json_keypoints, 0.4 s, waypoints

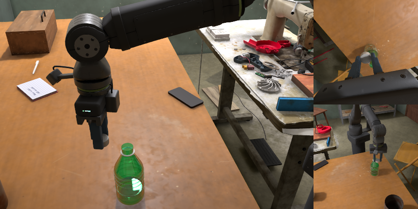R 189 653 191, 0 0 -100, 87 -50 0, 31. Camera -330 754 606, 77 -34 -54, -41 -91 0
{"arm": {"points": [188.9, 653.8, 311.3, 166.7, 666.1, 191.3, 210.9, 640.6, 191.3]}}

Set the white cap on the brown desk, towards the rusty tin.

{"arm": {"points": [204.3, 712.2, 251.3, 195.4, 717.3, 131.3, 213.1, 707.1, 131.3]}}
